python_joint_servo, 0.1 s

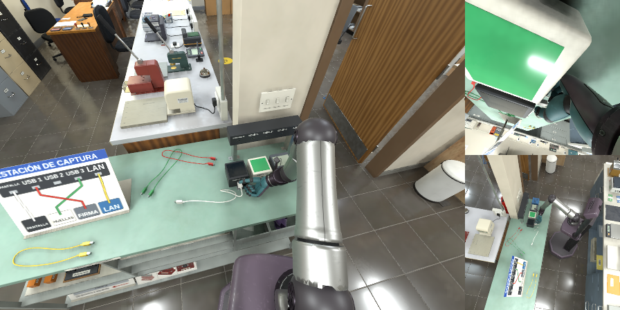R joints -2 69 -4 91 69 60 28, 490 200 892, -11 99 -3, -8 -4 -100, 10, tips 14 29 125, 15 65 126, 6 43 72, -10 41 65, -22 40 59. Torso joints 803. Base. Camera 19 166 1684, 63 10 -77, 16 -99 0
arm.servo_j([-0.040, 1.208, -0.061, 1.592, 1.209, 1.041, 0.483])
arm.gripper.move(0.010)
arm.move_thumb(0.014, 0.029, 0.125)
arm.move_index(0.015, 0.065, 0.126)
arm.move_middle(0.006, 0.043, 0.072)
arm.move_ring(-0.010, 0.041, 0.065)
arm.move_little(-0.022, 0.040, 0.059)
torso.move(0.803)
base.move(0.000, 0.000, 0.000)

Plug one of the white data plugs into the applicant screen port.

arm.servo_j([-0.036, 1.199, -0.059, 1.622, 1.240, 1.025, 0.461])
arm.move_thumb(0.015, 0.029, 0.124)
arm.move_middle(0.006, 0.043, 0.074)
arm.move_ring(-0.010, 0.040, 0.065)
arm.move_little(-0.021, 0.040, 0.059)
